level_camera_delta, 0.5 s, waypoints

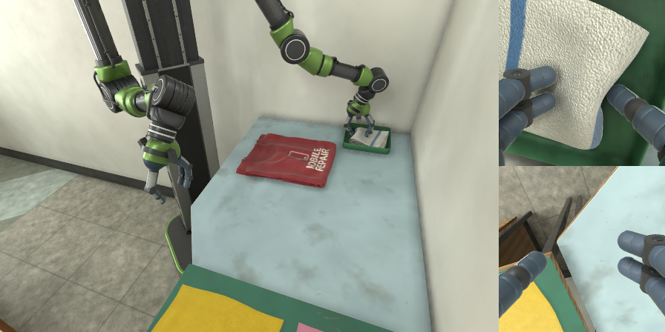R -223 462 531, 0 100 0, 57 0 82, 55, tips 0 -37 145, 12 36 147, -12 36 147. L 439 637 1050, 20 98 -8, -91 22 36, 40, tips 0 29 146, 12 -28 147, -12 -28 147. Base. Camera 676, -4 60 80, 100 6 0

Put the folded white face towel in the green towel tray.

R500500500500500500501t500500500i500500500m500500499 L490481503500500500501t500500500i500500501m500499500 B500500500
